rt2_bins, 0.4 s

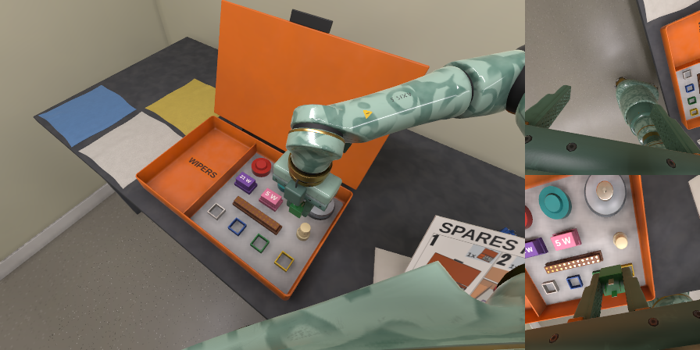R 329 -166 167, 0 0 -100, -81 -58 0, 27. L 438 364 401, 0 0 -100, 0 -100 0, 110. Base. Head -17 54. Camera 118 -21 619, 56 -17 -81, -29 -96 0

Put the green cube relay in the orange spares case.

0 129 178 87 126 128 129 201 128 128 128 128 128 128 0 128 128 128 128 128
